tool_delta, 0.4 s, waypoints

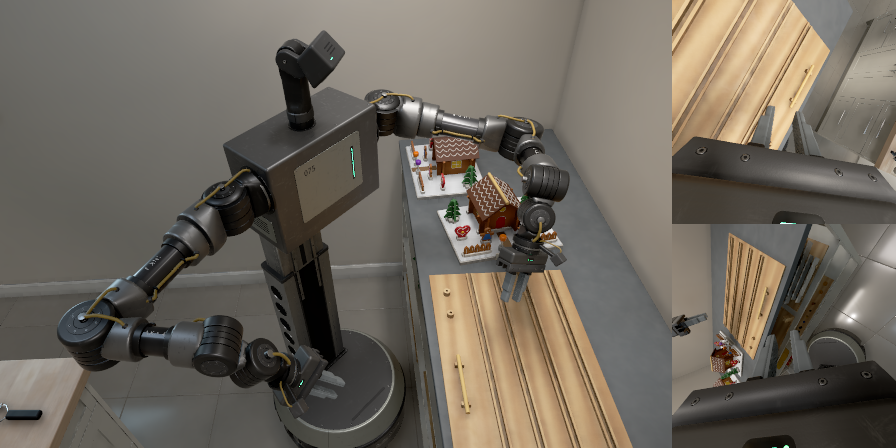R -95 923 515, 62 77 16, -59 60 -54, 19. L 334 974 762, -27 86 -44, -88 -40 -26, 26. Base. Camera 1189, -7 67 74, 100 10 0

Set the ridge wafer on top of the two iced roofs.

R500498501500500500500 L499499499500500500500 B500500452
